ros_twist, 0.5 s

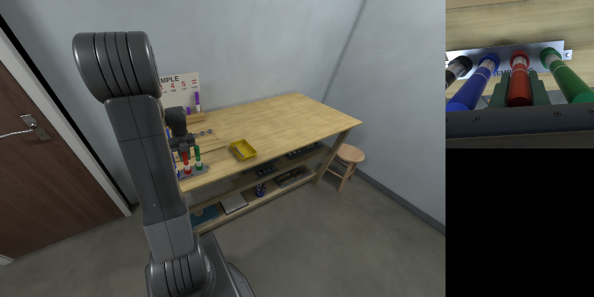R 487 -135 932, 0 0 -100, -2 -100 0, 26. Base. Camera -94 -39 1471, 68 -35 -65, -46 -89 0

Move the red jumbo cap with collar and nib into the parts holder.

twist: {linear: {x: 0.000, y: 0.005, z: 0.001}, angular: {x: -0.33, y: 0.00, z: 0.00}}
gripper: {position: 0.001}
cmd_vel: {linear: {x: 0.000, y: 0.000}, angular: {z: 0.000}}
